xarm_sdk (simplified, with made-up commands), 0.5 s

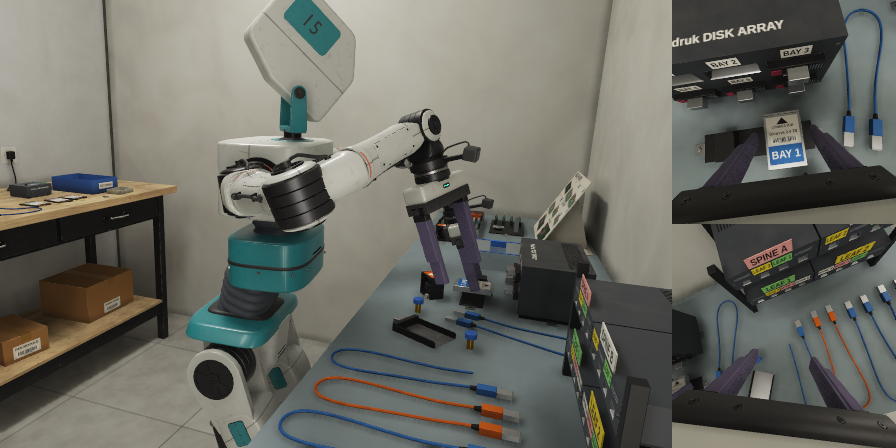R 467 -241 209, 34 -1 -94, -54 -82 -19, 94. L 529 175 54, 34 -3 -94, -11 -99 -1, 94. Base. Camera 438 -1158 478, -21 95 -22, 97 22 4
right.set_servo_cartesian([467.0, -240.9, 209.1, -168.5, -16.3, -36.7])
right.set_gripper_position(627)
left.set_servo_cartesian([528.8, 175.5, 54.0, -179.5, -20.1, -6.5])
left.set_gripper_position(625)
base.move(0.0, 0.0, 0.0)

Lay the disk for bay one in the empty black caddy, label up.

right.set_servo_cartesian([467.0, -240.9, 209.0, -168.5, -16.3, -36.7])
left.set_servo_cartesian([528.6, 176.0, 54.0, -179.5, -20.2, -6.8])
left.set_gripper_position(359)
base.move(-0.1, 0.0, 0.0)
